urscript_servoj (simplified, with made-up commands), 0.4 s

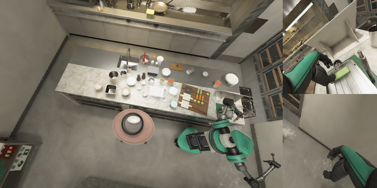R joints 55 73 -31 117 60 -95 53, 461 -361 274, -1 0 -100, 92 -39 -1, 43, tips 15 18 124, 24 76 125, 6 76 125, -10 41 66, -21 39 60. L joints -30 126 18 124 65 -83 128, 426 394 171, 8 16 -98, -36 -92 -18, 27, tips 15 -25 125, 23 -68 126, 6 -67 125, -10 -40 62, -22 -40 56. Torso joints 371. Base. Camera -1152 228 1925, 12 35 -93, 98 -20 5
right: servoj([0.9540, 1.2756, -0.5350, 2.0406, 1.0411, -1.6668, 0.9211])
right: rq_move(141)
right: set_thumb([0.015, 0.018, 0.124])
right: set_index([0.024, 0.076, 0.125])
right: set_middle([0.006, 0.076, 0.125])
right: set_ring([-0.010, 0.041, 0.066])
right: set_little([-0.021, 0.039, 0.060])
left: servoj([-0.5227, 2.2073, 0.3101, 2.1560, 1.1281, -1.4555, 2.2331])
left: rq_move(182)
left: set_thumb([0.015, -0.025, 0.125])
left: set_index([0.023, -0.068, 0.126])
left: set_middle([0.006, -0.067, 0.125])
left: set_ring([-0.010, -0.040, 0.062])
left: set_little([-0.022, -0.040, 0.056])
set_torso([0.371])
set_base([0.000, 0.000, 0.0000])

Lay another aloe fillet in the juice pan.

right: servoj([0.9555, 1.2739, -0.5355, 2.0412, 1.0397, -1.6689, 0.9217])
right: set_thumb([0.015, 0.018, 0.125])
right: set_index([0.024, 0.075, 0.125])
right: set_ring([-0.010, 0.040, 0.065])
left: servoj([-0.2570, 2.1641, 0.3026, 2.1077, 1.2764, -1.5704, 2.0049])
left: rq_move(171)
left: set_thumb([0.015, -0.023, 0.125])
left: set_index([0.023, -0.070, 0.126])
left: set_middle([0.006, -0.070, 0.125])
left: set_ring([-0.010, -0.041, 0.066])
left: set_little([-0.022, -0.040, 0.058])
